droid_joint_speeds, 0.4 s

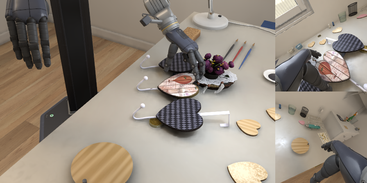R joints 16 75 -55 84 37 -98 46, 588 -68 275, 0 0 -100, 100 0 0, 96, tips 15 -12 123, 21 106 124, 4 106 125, -13 107 122, -28 104 102. L joints 100 29 -105 115 -4 -70 61, 454 322 64, 25 -5 -97, -75 -65 -16, 96, tips 15 12 123, 23 -106 124, 6 -106 125, -10 -40 66, -21 -39 60. Torso joints 539. Camera 1170 -1 585, -77 19 -61, 23 97 1

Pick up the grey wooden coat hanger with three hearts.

[0.00, 0.00, 0.00, 0.00, 0.00, 0.00, 0.00, 0.00, 0.000, 0.000, 0.000, 0.000, 0.000, 0.000, 0.000, 0.000, 0.000, 0.000, 0.000, 0.000, 0.000, 0.000, 0.000, -0.03, 0.26, -0.25, -0.18, -0.03, 0.23, 0.40, 0.00, 0.000, 0.000, 0.000, 0.000, 0.000, 0.000, 0.000, 0.000, 0.000, 0.000, 0.000, 0.000, 0.000, 0.000, 0.000, -0.001]
